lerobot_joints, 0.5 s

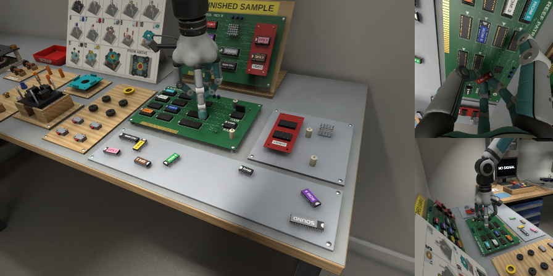R joints -20 54 85 0 42 40, 629 205 65, 0 -1 -100, 94 -33 0, 14, tips 0 -14 146, 88 -29 145, 9 13 145, -9 12 146, -89 -29 145. Torso joints 807. Camera 269 -257 406, 48 60 -64, 74 -67 -7
{"j1.pos": -19.8, "j2.pos": 53.6, "j3.pos": 85.0, "j4.pos": -0.5, "j5.pos": 41.7, "j6.pos": 39.6, "grip.pos": 9, "thumb_x.pos": 0.0, "thumb_y.pos": -14.4, "thumb_z.pos": 145.7, "index_x.pos": 88.4, "index_y.pos": -29.0, "index_z.pos": 145.2, "middle_x.pos": 9.0, "middle_y.pos": 12.6, "middle_z.pos": 145.5, "ring_x.pos": -8.7, "ring_y.pos": 12.4, "ring_z.pos": 145.6, "little_x.pos": -89.1, "little_y.pos": -29.3, "little_z.pos": 145.2, "t1.pos": 806.5}

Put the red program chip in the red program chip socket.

{"j1.pos": -26.3, "j2.pos": 62.1, "j3.pos": 70.0, "j4.pos": 0.0, "j5.pos": 47.8, "j6.pos": 7.8, "grip.pos": 0, "thumb_x.pos": 0.0, "thumb_y.pos": -7.6, "thumb_z.pos": 141.7, "index_x.pos": 88.3, "index_y.pos": -29.1, "index_z.pos": 145.2, "middle_x.pos": 6.3, "middle_y.pos": 7.4, "middle_z.pos": 142.6, "ring_x.pos": -6.7, "ring_y.pos": 6.6, "ring_z.pos": 142.6, "little_x.pos": -88.7, "little_y.pos": -29.3, "little_z.pos": 145.3, "t1.pos": 806.5}
